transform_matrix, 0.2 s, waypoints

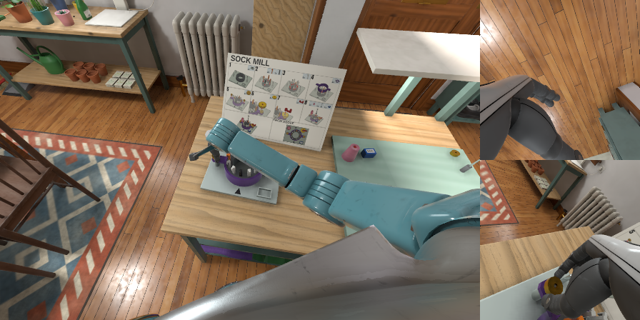R 553 -102 857, -1 1 -100, 100 -6 -1, 17, tips 15 24 124, 16 67 125, 6 45 69. L -259 381 640, -95 20 -25, -27 -9 96, 96, tips 15 12 123, 21 -106 124, 4 -106 125. Base. Head -21 54. Camera 113 -26 1427, 55 -21 -81, -36 -93 0
right matrix: 0.062 0.998 -0.010 0.553 0.998 -0.062 0.008 -0.102 0.007 -0.010 -1.000 0.857; gripper: 0.017; thumb: 0.015 0.024 0.124; index: 0.016 0.067 0.125; middle: 0.006 0.045 0.069
left matrix: -0.173 -0.268 -0.948 -0.259 -0.975 -0.091 0.204 0.381 -0.141 0.959 -0.246 0.640; gripper: 0.096; thumb: 0.015 0.012 0.123; index: 0.021 -0.106 0.124; middle: 0.004 -0.106 0.125
base: 0.000 0.000 0.000
head: -0.364 0.942

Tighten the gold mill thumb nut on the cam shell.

right gripper: 0.014; thumb: 0.001 0.028 0.124; index: 0.029 0.063 0.125; middle: 0.006 0.045 0.068
